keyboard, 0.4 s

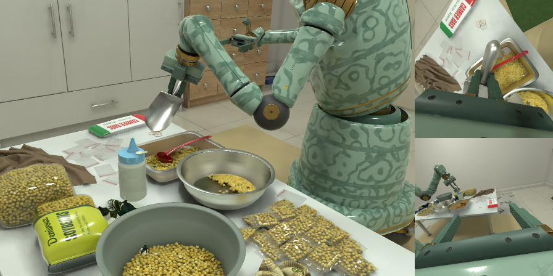R 109 316 1724, -68 7 -73, -74 -2 68, 110. L -85 350 1105, -29 93 24, 92 34 -19, 17. Camera 559, 1 40 92, 100 -3 0

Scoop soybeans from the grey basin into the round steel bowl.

L> a2 r33 s82 i9 q14 x17
